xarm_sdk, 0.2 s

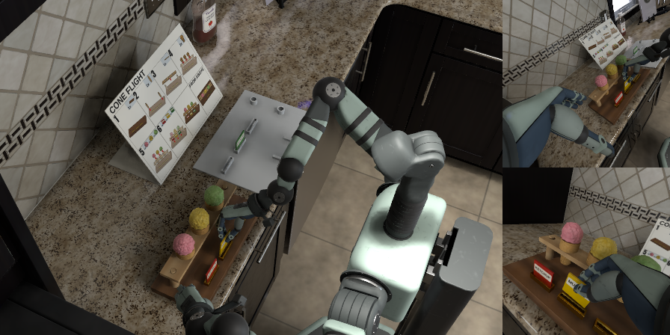R 465 75 94, 6 55 -84, 98 13 16, 0, tips 14 32 104, 19 45 105, 3 43 104, -10 41 102. L 382 332 258, -14 -39 -91, -94 33 0, 81, tips 13 10 103, 18 -89 104, 3 -90 105, -11 -90 102. Base. Camera 64 819 1506, 25 -56 -79, -90 -43 2
right.set_servo_cartesian([465.0, 75.3, 93.9, 169.2, -31.8, 103.6])
right.set_gripper_position(0)
right.move_thumb(13.5, 32.0, 104.4)
right.move_index(18.9, 44.6, 105.2)
right.move_middle(2.9, 43.2, 104.1)
right.move_ring(-10.2, 40.9, 102.1)
left.set_servo_cartesian([381.6, 331.5, 258.3, -180.0, -24.3, -109.4])
left.set_gripper_position(850)
left.move_thumb(12.6, 10.3, 103.3)
left.move_index(17.8, -89.0, 104.3)
left.move_middle(3.4, -89.5, 105.3)
left.move_ring(-10.6, -90.1, 102.1)
base.move(0.0, 0.0, 0.0)

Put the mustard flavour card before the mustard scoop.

right.set_servo_cartesian([464.7, 74.4, 93.2, 170.8, -32.3, 102.7])
right.move_thumb(13.0, 44.6, 100.0)
right.move_index(17.5, 36.2, 101.5)
right.move_middle(3.2, 42.1, 103.2)
right.move_ring(-9.6, 38.3, 101.5)
left.set_servo_cartesian([381.8, 331.5, 258.2, -180.0, -24.2, -109.3])
